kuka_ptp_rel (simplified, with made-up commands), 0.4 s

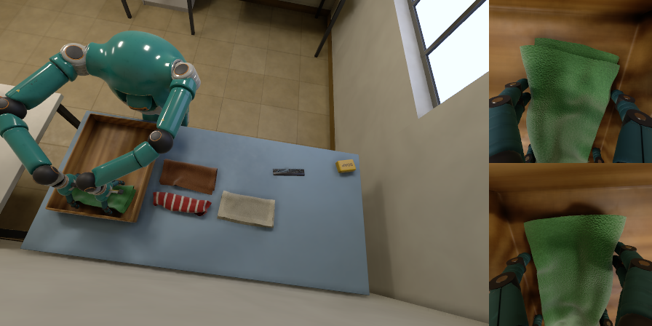R joints 104 53 -81 79 94 -81 -132, 585 -170 36, -1 0 -100, -100 -1 1, 124, tips 0 -71 146, 12 70 147, -12 71 147. L joints 113 25 -86 58 -83 80 56, 590 -19 38, 1 0 -100, 100 0 1, 124, tips 0 72 145, 12 -69 147, -12 -70 146. Torso joints 412. Base. Camera 766 506 1117, -38 4 -92, -13 99 10

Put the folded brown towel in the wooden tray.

R: PTP_REL {A1 0.10, A2 0.25, A3 0.11, A4 0.20, A5 0.08, A6 -0.18, A7 -0.02}
R: GRIP(124.2)
L: PTP_REL {A1 0.16, A2 0.08, A3 0.07, A4 0.10, A5 0.08, A6 0.16, A7 0.05}
L: GRIP(123.8)
